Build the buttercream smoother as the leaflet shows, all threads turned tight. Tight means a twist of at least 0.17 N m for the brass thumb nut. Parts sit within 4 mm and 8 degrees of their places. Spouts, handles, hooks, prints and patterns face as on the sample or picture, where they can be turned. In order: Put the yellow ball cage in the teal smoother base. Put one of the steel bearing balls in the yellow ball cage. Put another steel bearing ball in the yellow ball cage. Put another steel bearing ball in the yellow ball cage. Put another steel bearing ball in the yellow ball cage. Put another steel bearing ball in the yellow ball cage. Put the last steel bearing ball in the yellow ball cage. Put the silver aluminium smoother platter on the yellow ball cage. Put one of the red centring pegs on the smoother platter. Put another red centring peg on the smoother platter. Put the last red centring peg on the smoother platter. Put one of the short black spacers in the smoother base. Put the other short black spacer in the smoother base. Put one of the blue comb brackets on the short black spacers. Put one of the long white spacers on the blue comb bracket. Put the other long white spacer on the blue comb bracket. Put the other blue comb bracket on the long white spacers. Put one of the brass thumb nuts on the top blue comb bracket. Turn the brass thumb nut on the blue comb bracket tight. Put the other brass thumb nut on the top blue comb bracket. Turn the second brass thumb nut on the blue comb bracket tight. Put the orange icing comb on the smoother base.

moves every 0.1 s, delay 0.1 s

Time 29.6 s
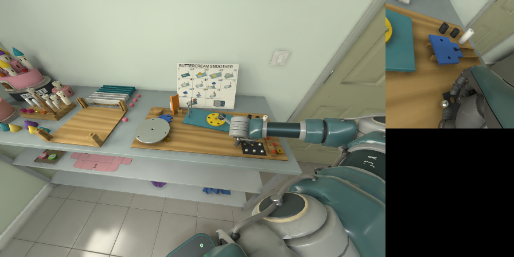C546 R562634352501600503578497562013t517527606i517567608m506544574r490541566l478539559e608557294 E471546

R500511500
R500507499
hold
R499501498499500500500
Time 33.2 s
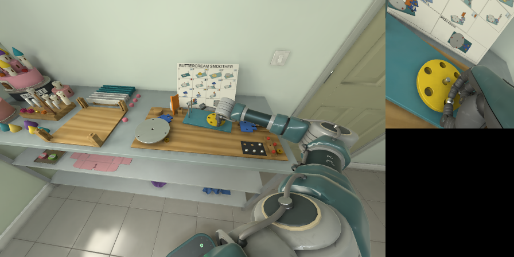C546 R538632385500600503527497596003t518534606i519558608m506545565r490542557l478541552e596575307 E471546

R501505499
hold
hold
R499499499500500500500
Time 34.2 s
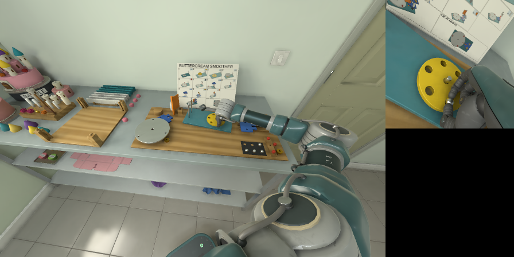C546 R538633386500600503527497596004t518533606i518559608m506545565r490542557l478541552e596575307 E471546

Rt501497500i500503500
Rt500497500i500503500
Rt500495501i499506500m500499504r500499502l500499502
Rt499497500m500500506r500499504l500499504
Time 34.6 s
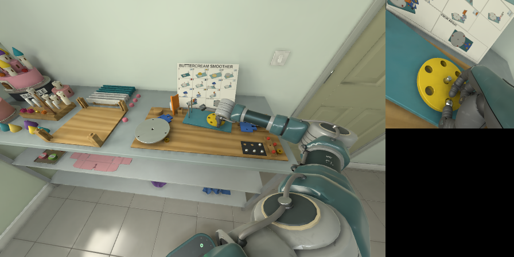C546 R538633386500600503527497596009t518530606i518562608m506545565r490542557l478541552e596575307 E471546

Rm500499507l500499503
Rm500500505
R500495498r500500502l500500502
R501488497m500500502
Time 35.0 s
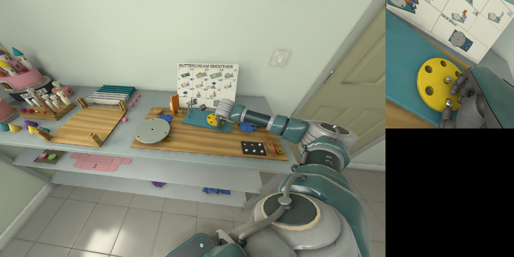C546 R538633386500600503527497596013t517527606i517567608m506544573r490541561l478540555e596575307 E471546

R510483491500502500500r500500502
R525482480500505500500r500500502l501500502
R538486470500508500500r500500502
R546492465500509500500r500500502
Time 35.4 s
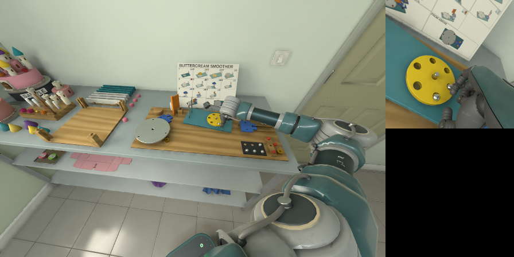C546 R544627381500600503531497595013t517527606i517567608m506543574r490541564l478540558e600570303 E471546

R549497463500510500500l500500501
R549499462500510500500r500499501l500499501
R549499462500511499500
R549499462499511499500e509454466
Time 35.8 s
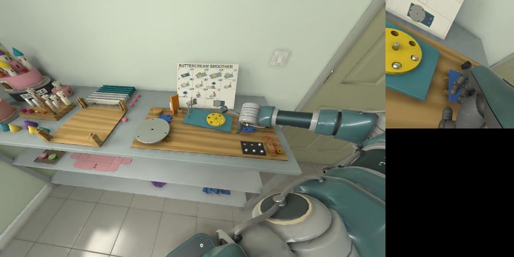C546 R564626367500600503544497590013t517527606i517567608m506543574r490540566l478539560e609551291 E471546

R548501464499510500500
R545505465500509500500
R536510472500507500500
R521514483500504500500
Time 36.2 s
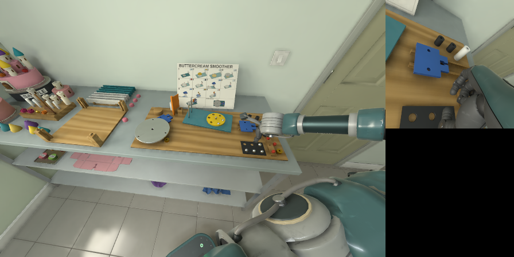C546 R583628353501600503556497583013t517527606i517567608m506543574r490540566l478539560e612533278 E471546

R509512493500502500500
R502507498
hold
hold
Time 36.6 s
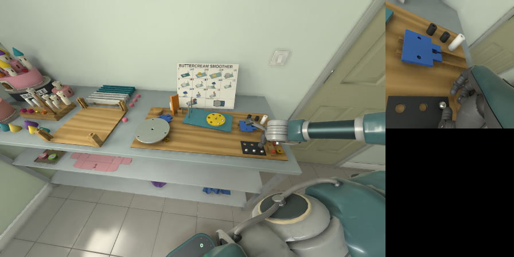C546 R587631350501600503558497582013t517527606i517567608m506543574r490540566l478539560e611531276 E471546

hold
R499506499
R499513499
R499517499
R499515499
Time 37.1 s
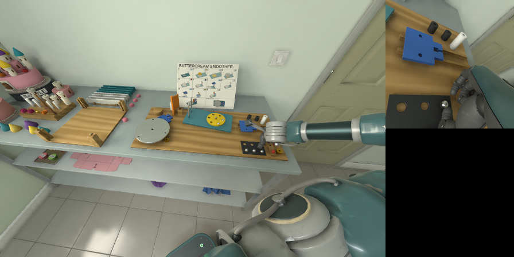C546 R587634350501600503558497581013t517527606i517567608m506543574r490540566l478539560e612533278 E471546

R499509499
R499503499
hold
hold
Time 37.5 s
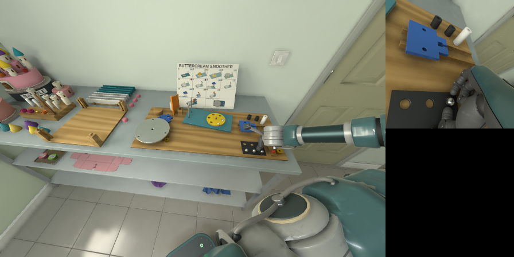C546 R586638350501600503558497582013t517528606i517567608m506543574r490540566l478539560e612535279 E471546

Rt500505500i500495500
hold
Ri501495500
Ri501495500
